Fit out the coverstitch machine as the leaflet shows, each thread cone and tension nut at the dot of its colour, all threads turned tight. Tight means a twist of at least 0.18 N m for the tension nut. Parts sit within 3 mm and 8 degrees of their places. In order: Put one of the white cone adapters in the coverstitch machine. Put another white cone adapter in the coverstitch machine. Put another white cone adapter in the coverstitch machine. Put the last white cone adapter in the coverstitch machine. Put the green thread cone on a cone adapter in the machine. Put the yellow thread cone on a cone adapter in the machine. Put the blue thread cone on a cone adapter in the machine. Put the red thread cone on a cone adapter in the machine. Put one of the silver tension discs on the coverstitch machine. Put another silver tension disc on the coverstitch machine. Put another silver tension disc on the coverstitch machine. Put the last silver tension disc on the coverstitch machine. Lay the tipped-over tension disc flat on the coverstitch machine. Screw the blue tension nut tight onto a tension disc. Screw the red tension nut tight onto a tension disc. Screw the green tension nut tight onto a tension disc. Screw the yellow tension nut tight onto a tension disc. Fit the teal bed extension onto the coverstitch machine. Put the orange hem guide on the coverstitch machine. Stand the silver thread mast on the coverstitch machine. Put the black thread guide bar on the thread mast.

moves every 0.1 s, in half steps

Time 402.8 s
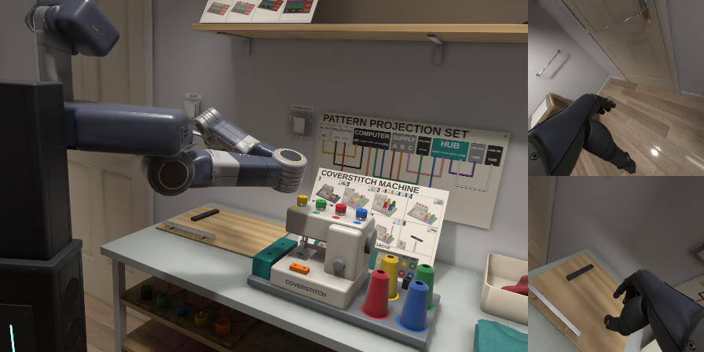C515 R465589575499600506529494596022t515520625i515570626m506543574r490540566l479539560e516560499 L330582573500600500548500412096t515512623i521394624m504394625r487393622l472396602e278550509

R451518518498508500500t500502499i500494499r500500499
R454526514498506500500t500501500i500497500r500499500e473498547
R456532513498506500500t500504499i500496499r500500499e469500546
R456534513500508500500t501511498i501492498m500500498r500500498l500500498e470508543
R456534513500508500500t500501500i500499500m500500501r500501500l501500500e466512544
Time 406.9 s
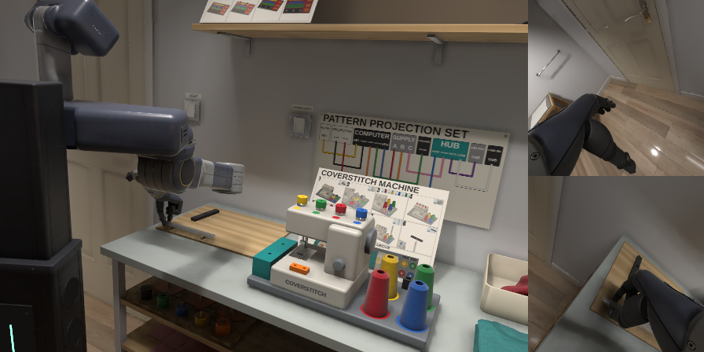C515 R420637591500600500549500587001t515536624i516558625m506544567r490540559l479540554e478577533 L330582573500600500548500412096t515512623i521394624m504394625r487393622l472396602e278550509

R503480495m500500497r500501498l500501498
R507458495
R514438493
R517426487m500501499r499502499l500501499e520462500
R524420483e525458497
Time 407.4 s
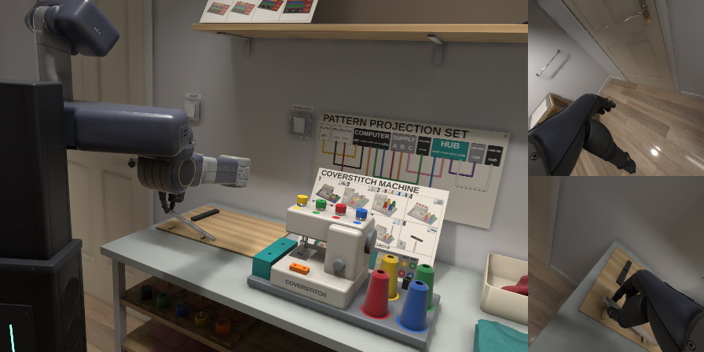C515 R423624590500600500549500587001t515536624i516558625m506544565r490541558l478541552e481572533 L330582573500600500548500412096t515512623i521394624m504394625r487393622l472396602e278550509

R531420480e528462492
R540424478e532466487
R544428475e539466480
R550432470500500500500
R554438467
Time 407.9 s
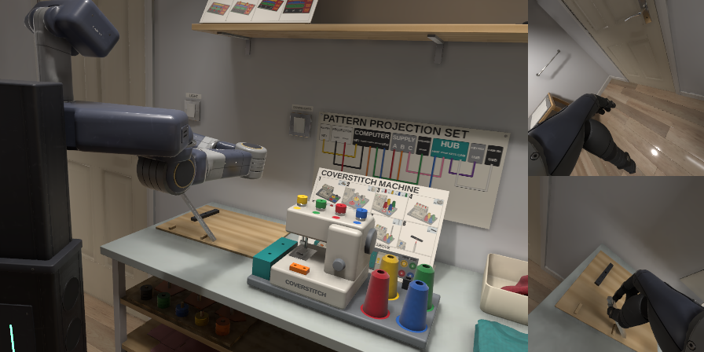C515 R435602583500600501549500587001t515536624i516558625m506545564r490542557l478542552e492562528 L330582573500600500548500412096t515512623i521394624m504394625r487393622l472396602e278551509

R559446464
R564454463
R565462463e548482451
R561470464
R550480470
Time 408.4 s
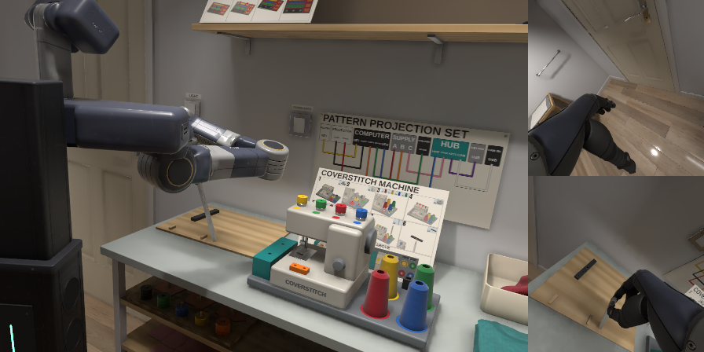C515 R451592574500600501549500587001t515536624i516558625m506545564r490542557l478542552e506558515 L330582573500600500548500412096t515512623i521394624m504394625r487393622l472396602e278550508

R536490477
R517494487
hold
hold
Rt500509497i501490497
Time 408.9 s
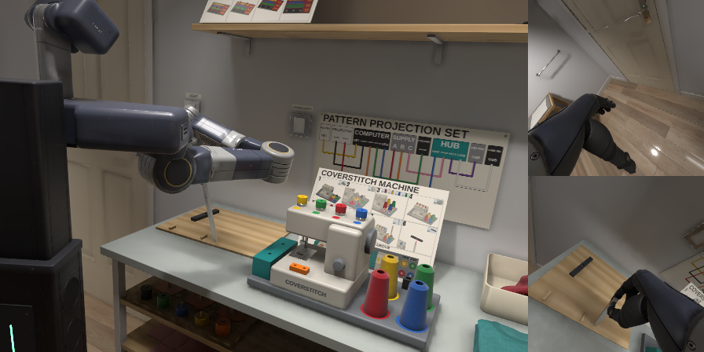C515 R456590571500600500549500587001t515536624i516558625m506545565r490542557l478542552e509558510 L330582573500600500548500412096t515512623i521394624m504394625r487393622l472396602e278550509

R504498499t501515495i503485495
R509494498t501518494i503482493m500500499
R513492497r500500499
R520488494r500501499l500500499
R526484493m500500499
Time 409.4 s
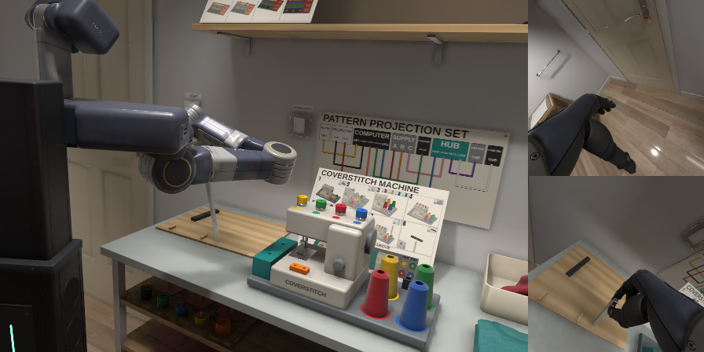C515 R459588571500600500549500587000t515536624i516557625m506545564r490543556l478542551e511558508 L330582573500600500548500412096t515512623i521394624m504394625r487393622l472396602e278550509

R537482492500502498500
R549480490500504498500
R560478489500506498500e524492458
R568480488500508498500e525492452
R575480486500512498500e521496453
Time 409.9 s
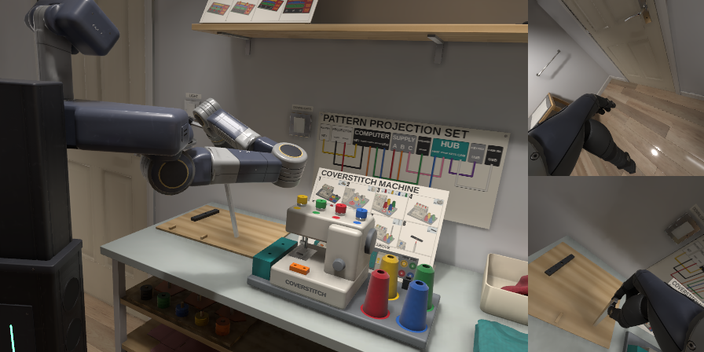C515 R475583568501600501554499584000t514536624i516557625m506545563r490543556l478542551e516557498 L330582573500600500548500412096t515512623i521394624m504394625r487393622l472396602e278550509

R582482483501516496500e519500453
R586484482501518494500e517498452
R588486481501520494500e515494452
R589488479501524494500e512494456
R589490479502526492500e508496463
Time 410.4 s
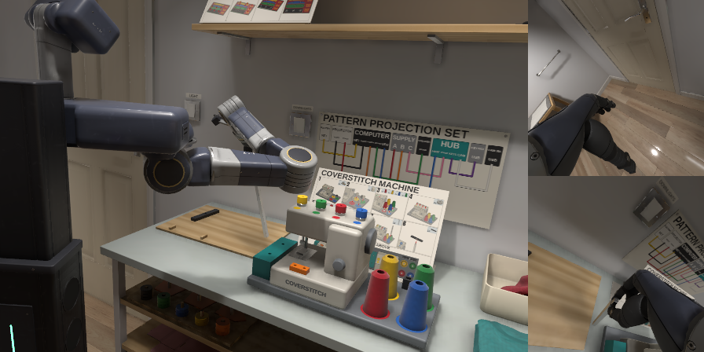C515 R500579564506600501569495572000t514536624i516557625m506545563r490543556l478542551e521556484 L330582573500600500548500412096t515512623i521394624m504394625r487393622l472396602e278550509

R587492476502528492500e508494463
R588492474502530492500e507492469
R586492474502532492500t503518493e506496473
R586494474502534490500e502492480
R584494473502534490500e502490480
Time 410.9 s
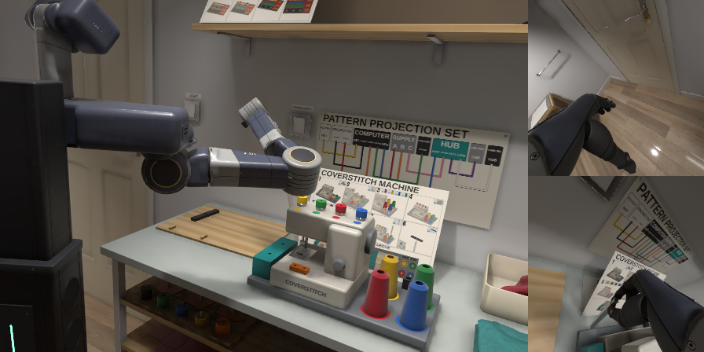C515 R523578558513599500586489551000t515536624i516557625m506545563r490543556l478542551e522555475 L330582573500600500548500412096t515512623i521394624m504394625r487393622l472396602e278550509

R582492471504534491500
R583494469502534490500
R583496469502534492500
R581494469502534490500e500490490
R579494466502534490500e500486490
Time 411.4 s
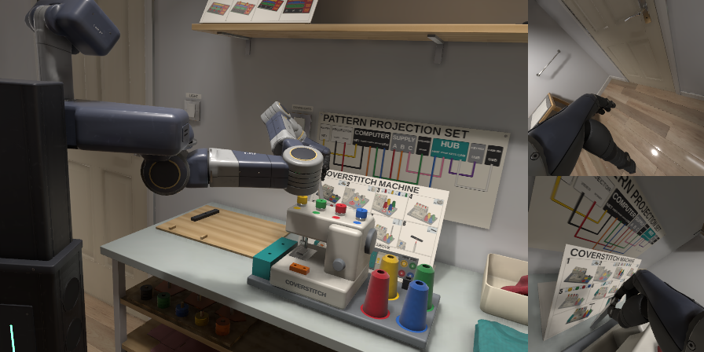C515 R549577549521598496597480516000t515536624i516557625m506545563r490543556l478542551e522553471 L330582573500600500548500412096t515512623i521394624m504394625r487393622l472396602e278550509

R578492462502534490500
R577492460502532490500
R577494458502532492500
R575494455502532492500e500490500
R572494450502530490500
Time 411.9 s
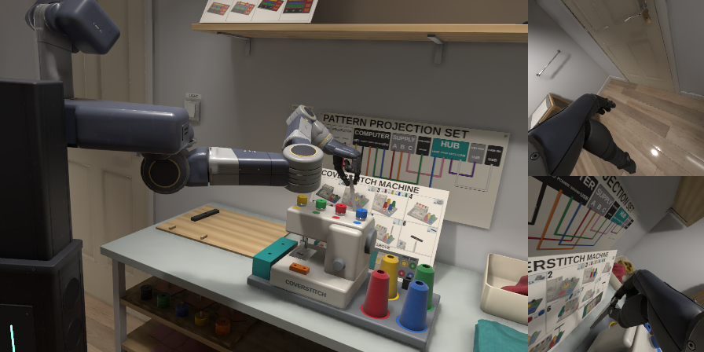C515 R571576537526596491595473485000t515536624i516557625m506545563r490543556l478542551e522552470 L330582573500600500548500412096t515512623i521394624m504394625r487393622l472396602e278550509

R571492446502530490500
R569496446502528492500
R565496447502526492500
R559498447501522494500
R552498450501520494500e500494500
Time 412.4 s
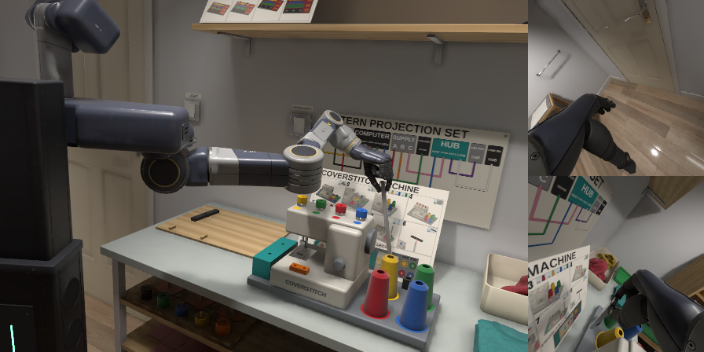C515 R590575523529595485587468462000t515536624i516557625m506545563r490543556l478542551e523552469 L330582573500600500548500412096t515512623i521394624m504394625r487393622l472396602e278550509

R542498456501516494500e499494496
R535498461501512496500e502498502
R527500469501510496500e500500500
R520502476501508496500
R514502483500506498500
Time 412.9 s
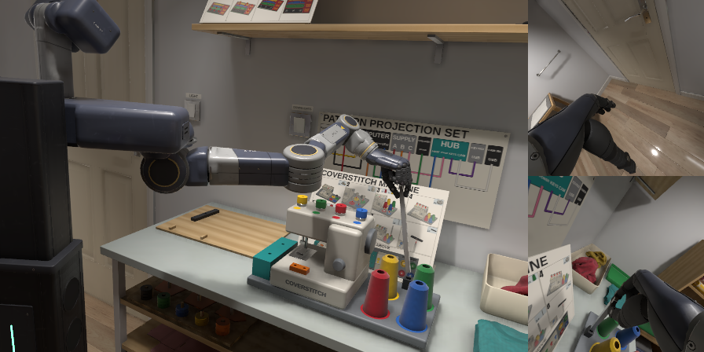C515 R599576514530594483581465453000t515536624i516558625m506545563r490543556l478542551e523551468 L330582573500600500548500412096t515512623i521394624m504394625r487393622l472396602e278550509

R507500487
R502498492
hold
R498498498
hold
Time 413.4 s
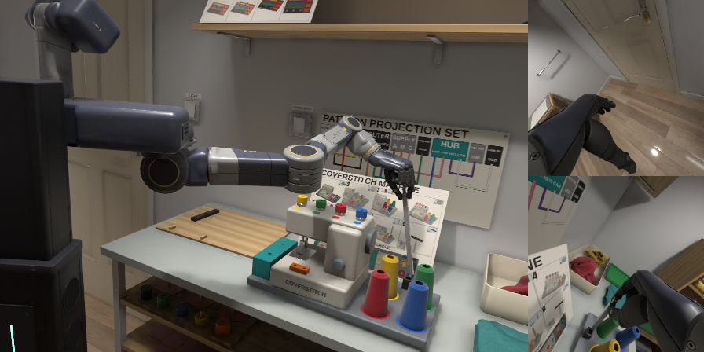C515 R600576513530594483581465452000t515536624i516558625m506545563r490543556l478542551e523552468 L330582573500600500548500412096t515512623i521394624m504394625r487393622l472396602e278550509

hold
hold
hold
R497496497
R495494497
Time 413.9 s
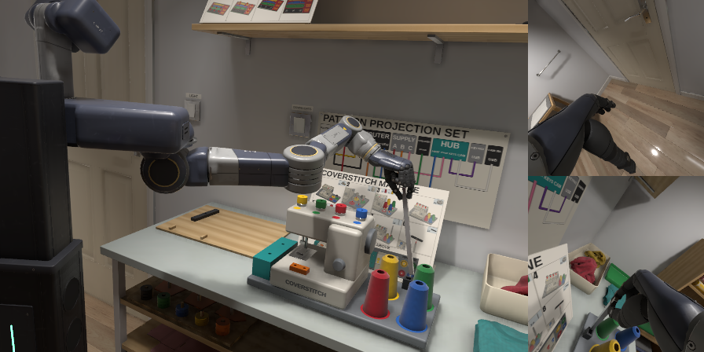C515 R600576513530594483581465452000t515536624i516558625m506545563r490543556l478542551e523552468 L330582573500600500548500412096t515512623i521394624m504394625r487393622l472396602e278550509

hold
hold
hold
hold
hold
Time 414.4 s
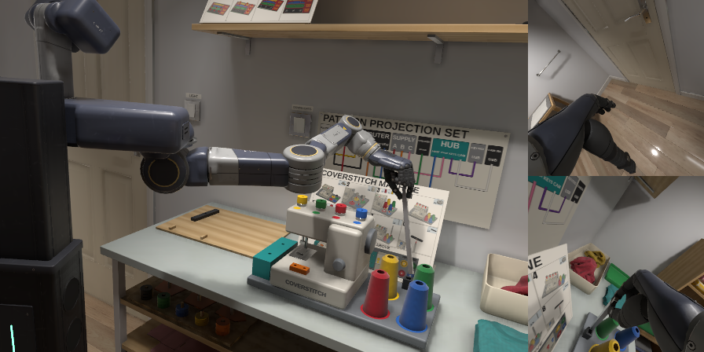C515 R600576513530594483581465452000t515536624i516558625m506545563r490543556l478542551e523551468 L330582573500600500548500412096t515512623i521394624m504394625r487393622l472396602e278550509

hold
hold
hold
hold
R498498498500502500500
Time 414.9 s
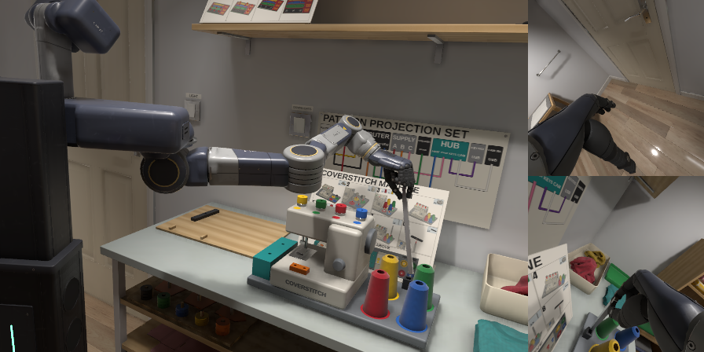C515 R600576513530594483581465452000t515536624i516558625m506545563r490543556l478542551e523551468 L330582573500600500548500412096t515512623i521394624m504394625r487393622l472396602e278550509

R499498496
R499500494500504500500
R500502492500506500500
R500504492500506500500
R500504490500504498500
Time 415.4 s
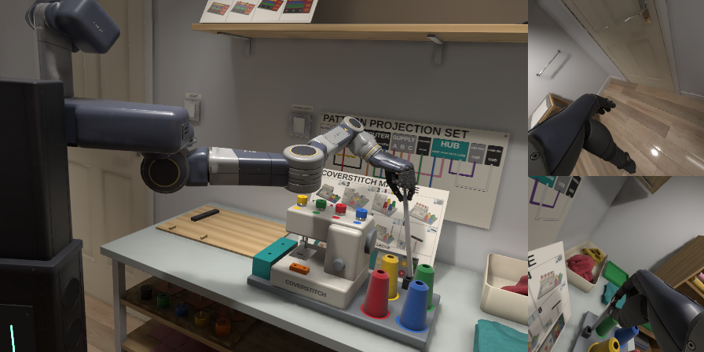C515 R600578512529594481579466449000t515536624i516558625m506545563r490543556l478542551e523552469 L330582573500600500548500412096t515512623i521394624m504394625r487393622l472396602e278550509

R499502494500504498500
R498500500
R497500505
R496500507
R496500509
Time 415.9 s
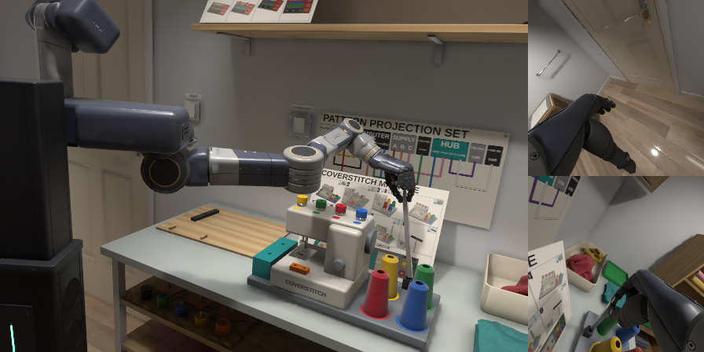C515 R600579513529594481578465447000t515536624i516558625m506545563r490543556l478542551e523552470 L330582573500600500548500412096t515512623i521394624m504394625r487393622l472396602e278550509

R494502509
R494502507
R494500507
R494500507
R497500505t502517494i503482492
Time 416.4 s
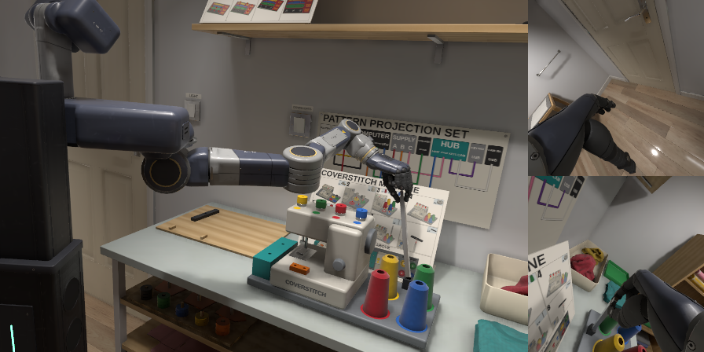C515 R600579515529594481578465447000t515536624i516557625m506545563r490543556l478542551e522553472 L330582573500600500548500412096t515512623i521394624m504394625r487393622l472396602e278550509

R497500503
R496500499
R497500493
R501500488
R501498488
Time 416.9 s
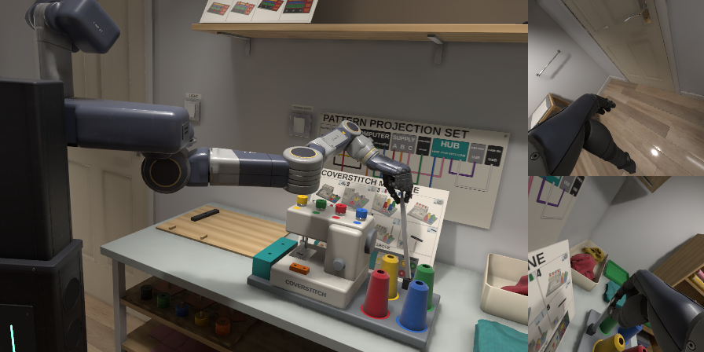C515 R600580515529594481578465447000t515536624i516557625m506545563r490543556l478542551e522553472 L330582573500600500548500412096t515512623i521394624m504394625r487393622l472396602e278550509

R500498490
R498498491
hold
hold
hold
R502492482503500505500
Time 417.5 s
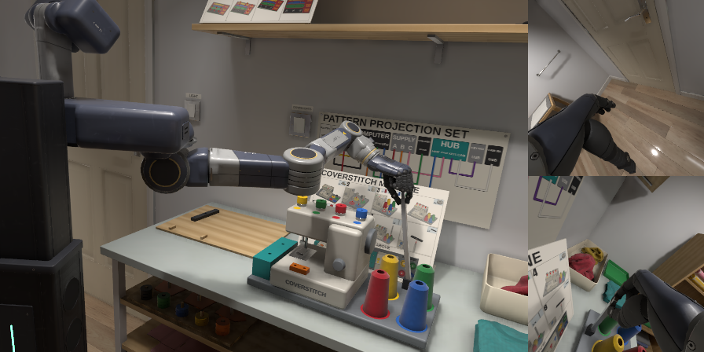C515 R600580513529594481578465447000t515536624i516557625m506545563r490543556l478542551e523554471 L330582573500600500548500412096t515512623i521394624m504394625r487393622l472396602e278550509

R508486465506500511500
R511484451509500516500
R513486443511500517500e497484467
R513488441511500517500
R510492445511500517500
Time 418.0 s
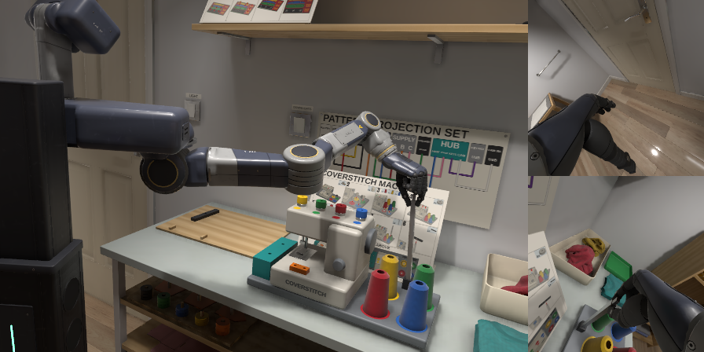C515 R603578501515598489582482445000t515536624i516557625m507545563r490543556l478542551e522551463 L330582573500600500548500412096t515512623i521394624m504394625r487393622l472396602e278550509

R507496459508500512500
R506496475505500507500
R501496486
R497498493500500502500
R497498497
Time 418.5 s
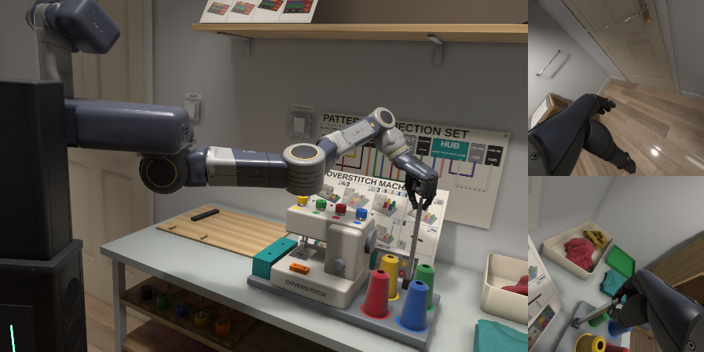C515 R604578495508599493583490445000t515536624i516557625m507545563r490543556l478542551e522550461 L330582573500600500548500412096t515512623i521394624m504394625r487393622l472396602e278550509

hold
hold
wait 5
R498502498
R498506498
R498508498
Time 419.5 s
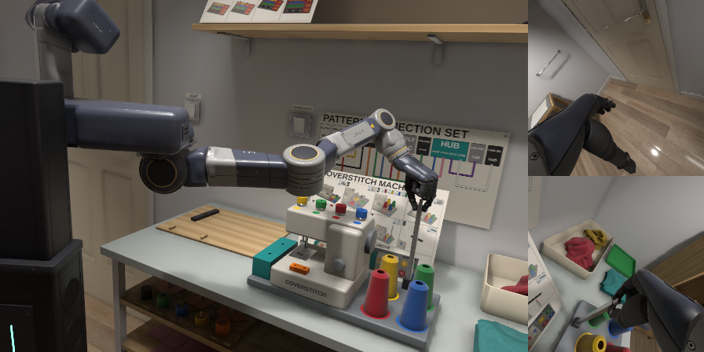C515 R604579495507599493583490445000t515536624i516557625m507545563r490543556l478542551e522551461 L330582573500600500548500412096t515512623i521394624m504394625r487393622l472396602e278550509

R497508497
R497508497
R498508498
R498508500
R498508500t501514496i502485495
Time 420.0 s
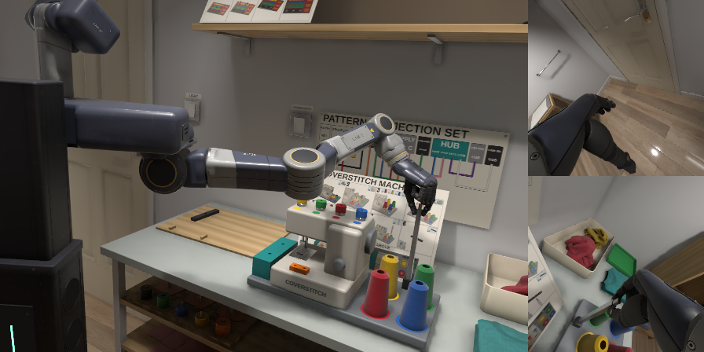C515 R604582495507599493583490445000t515536624i516557625m506545563r490543556l478542551e522552461 L330582573500600500548500412096t515512623i521394624m504394625r487393622l472396602e278550509

R498506498t501505498i501494498
R497504497t500499500i500501500
Rt500498500i500502500
Rt500497500i500503500
Rt500496500i499504500
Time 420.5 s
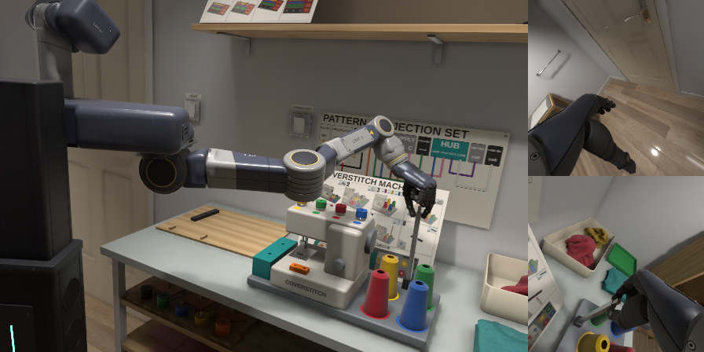C515 R604583495508599493583490445005t515533624i516560625m507545563r490543556l478542551e522553460 L330582573500600500548500412096t515512623i521394624m504394625r487393622l472396602e278550509

Rt500493500i499507500m500501503r500500503l500499501
Rm500500505r500498506l501498505
Rm500499505r500499504l501499504
Rm500498507r500498505l501498504
Rr500498503l501499504
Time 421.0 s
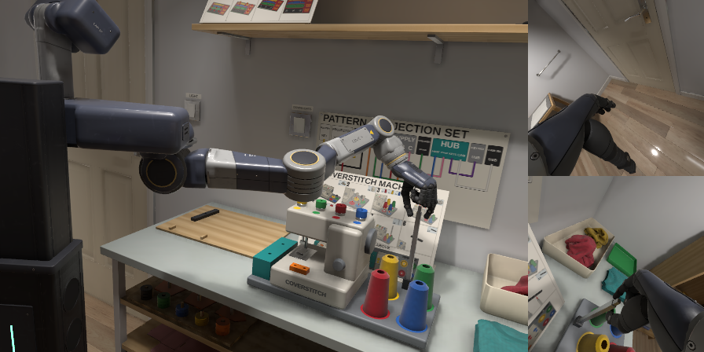C515 R604583495508599493583490445014t515527624i515567626m507544570r490541562l479539556e522553460 L330582573500600500548500412096t515512623i521394624m504394625r487393622l472396602e278550509

Rm500500505r500498503l500499504
Rr500500502
Rr500500502
hold
hold
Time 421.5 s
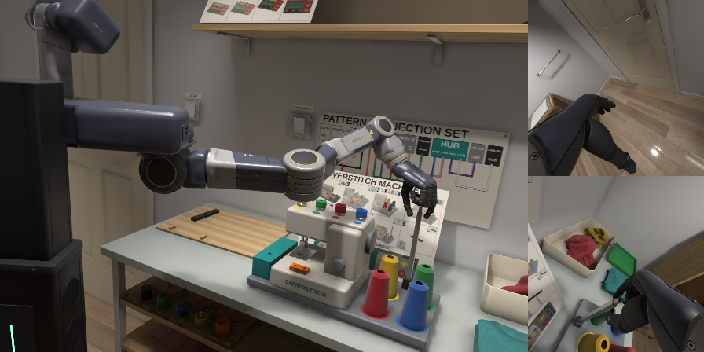C515 R604583495508599493583490445014t515526624i515567626m507544574r490540566l478539559e522553460 L330582573500600500548500412096t515512623i521394624m504394625r487393622l472396602e278550509

hold
hold
hold
hold
R498474498
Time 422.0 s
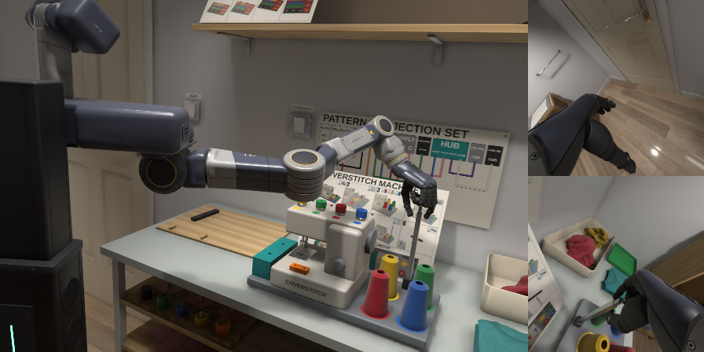C515 R604583495508599493583490445014t515526624i515567626m507544574r490540566l478539559e522553460 L330582573500600500548500412096t515512623i521394624m504394625r487393622l472396602e278550509

R498450498
R496444499
R497454497e496472507
R498474498e495482503
R498490498e498494502
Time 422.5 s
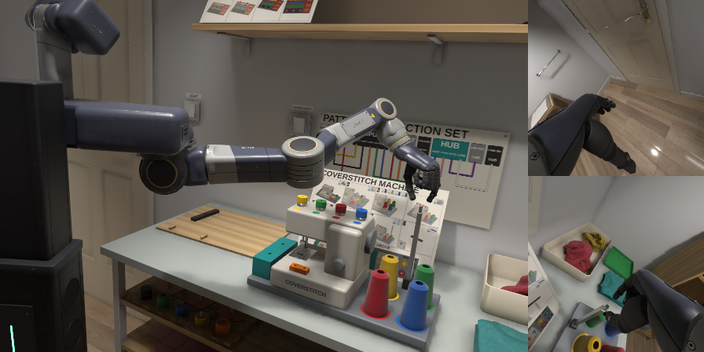C515 R604572495508599493583490445014t515526624i515567626m507544574r490540566l478539559e522547463 L330582573500600500548500412096t515512623i521394624m504394625r487393622l472396602e278550509

hold
hold
hold
hold
hold
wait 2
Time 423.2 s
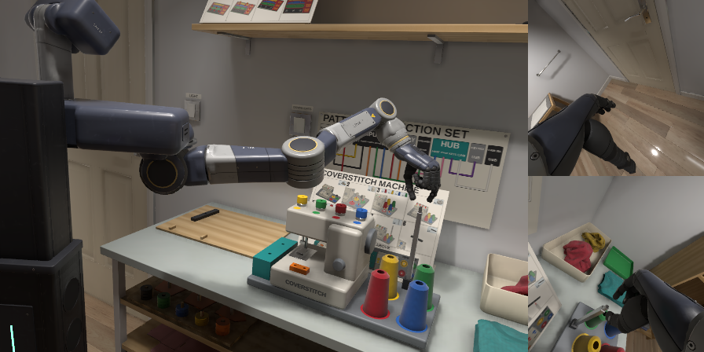C515 R604572495508599493583490445014t515526624i515567626m507544574r490540566l478539559e522547462 L330582573500600500548500412096t515512623i521394624m504394625r487393622l472396602e278550509

Rt500499500i500502500m499500501
Rt500491502i500512502m499501511
Rt500477502i504525502m498512534
Rt500467499i507533499m498541547
Rt500470497i507526497m500554540
Ri506515496m502550518
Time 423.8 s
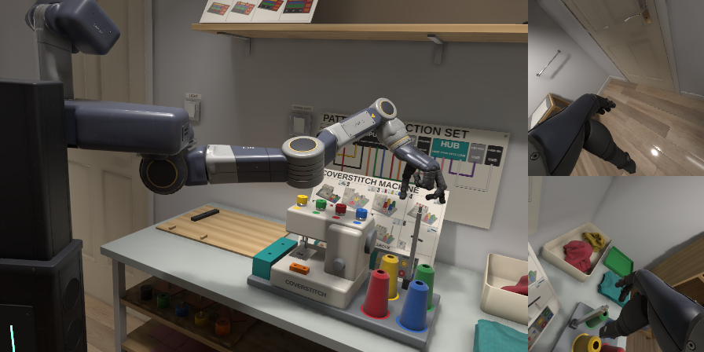C515 R604572495508599493583490445078t515496625i521601626m504577622r490540566l478539559e522547462 L330582573500600500548500412096t515512623i521394624m504394625r487393622l472396602e278550509

Rm502528503
Rm501512499
hold
Ri500504499
hold
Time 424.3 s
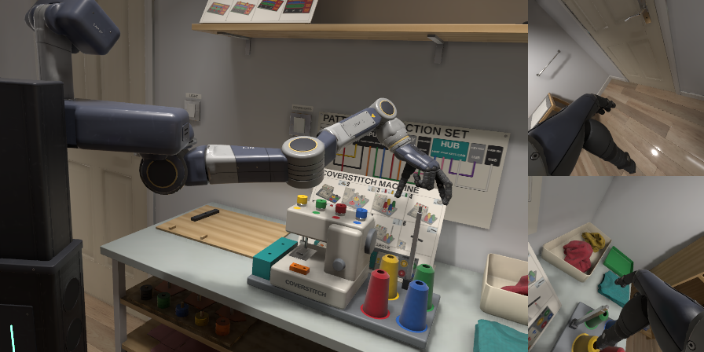C515 R604572495508599493583490445096t515488623i524603625m506606625r490540566l478539559e522547462 L330582573500600500548500412096t515512623i521394624m504394625r487393622l472396602e278550509

hold
R489478506502494500500t500509502i500495501m500496500
R477460520502488500500t500516501i500486501m500488500
R454464539500482500500t500515501i500486501
R434480559500476500500t500511500i500489500m500488500
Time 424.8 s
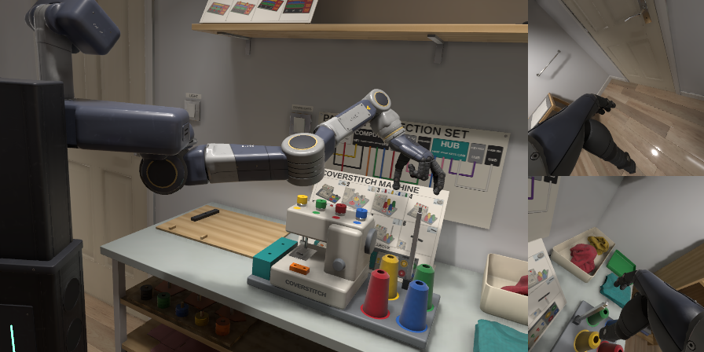C515 R601567498508600494586490450083t515499625i524595626m506598625r490540566l478539559e522545461 L330582573500600500548500412096t515512623i521394624m504394625r487393622l472396602e278550509

R423494569500472500500t500511500i500490500m500488500e501506488
R422506573500468502500t500513500i500489500m500488500e499508487
R423512569500464502500t500512500i500489500m500488500
R426514568500464502500t500510500i500489500m500488500
R428514566502464502500t500508500i500490500m500488500
